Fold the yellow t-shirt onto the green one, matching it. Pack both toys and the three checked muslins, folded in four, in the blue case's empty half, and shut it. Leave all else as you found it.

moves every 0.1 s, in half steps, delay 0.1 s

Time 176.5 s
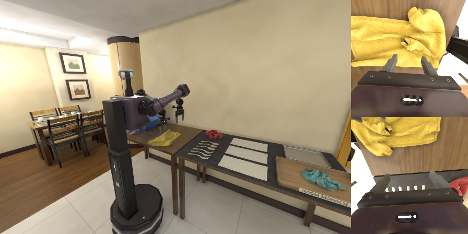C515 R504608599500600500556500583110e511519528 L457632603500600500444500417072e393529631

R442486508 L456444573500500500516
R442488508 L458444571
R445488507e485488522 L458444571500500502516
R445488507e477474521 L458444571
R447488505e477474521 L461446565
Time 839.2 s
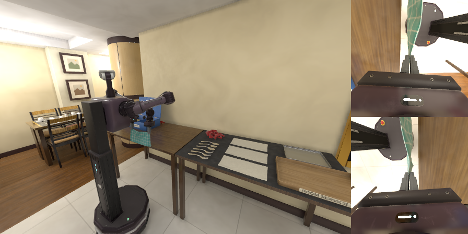C515 R427630561489599491555514582002e482536519 L373630597495599487445487418002e317534639

R500560502 L500558502
R498534498 L498534498
R499508496 L497510495
hold
hold
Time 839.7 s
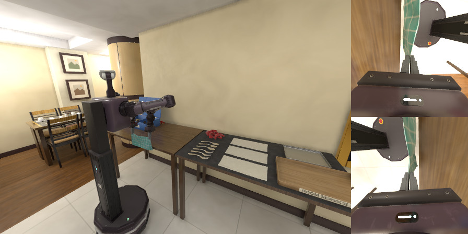C515 R427640561489599491555514582002e482540521 L373641597495599487445487418002e319539640

hold
hold
R498500502 L500498502
R497500504 L500500502
hold
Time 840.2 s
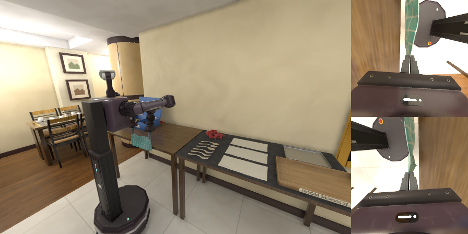C515 R427641562489599491555514582002e482540522 L373641598495599487445487418002e319539640

hold
hold
hold
R500500498
hold
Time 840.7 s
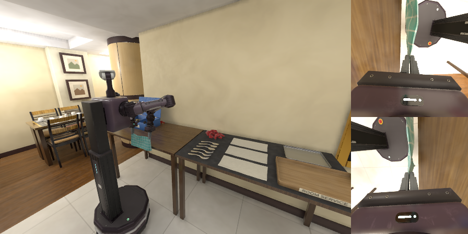C515 R427641562489599491555514582002e482540522 L373641598495599487445487418002e319539640

hold
hold
hold
hold
hold
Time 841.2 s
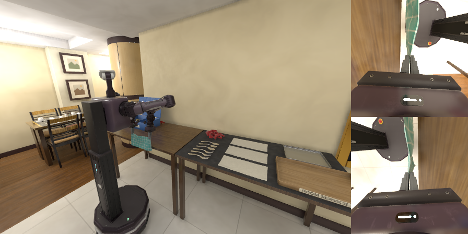C515 R428641562489599491555514582002e482540522 L373641598495599487445487418002e319539640

hold
hold
hold
hold
hold
